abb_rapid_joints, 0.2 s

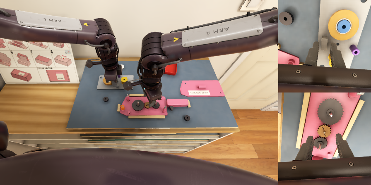R joints 109 12 -114 106 -66 12 -115, 408 -5 84, 0 0 -100, 88 47 0, 45. L joints 108 32 -124 96 -64 13 69, 504 171 59, 0 -1 -100, 99 11 0, 23. Torso joints 748. Base. Camera 125 8 585, 53 5 -85, 10 -99 0
T_ROB_R: MoveAbsJ [109.1,11.7,-114.3,105.9,-65.7,12.2,-115.4], vmax, fine, tool0;
T_ROB_R: g_MoveTo 45.2;
T_ROB_L: MoveAbsJ [108.2,31.8,-124.5,96.1,-63.6,12.6,69.0], vmax, fine, tool0;
T_ROB_L: g_MoveTo 23.1;
Set_torso [748.1];
Set_base [0.0,0.0,0.0];

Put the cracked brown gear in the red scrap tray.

T_ROB_R: MoveAbsJ [105.8,10.7,-116.7,104.3,-63.5,8.9,-116.1], vmax, fine, tool0;
T_ROB_L: MoveAbsJ [108.8,28.3,-123.7,87.6,-65.8,17.4,70.3], vmax, fine, tool0;
T_ROB_L: g_MoveTo 45.1;
Set_base [-0.2,-0.1,0.0];
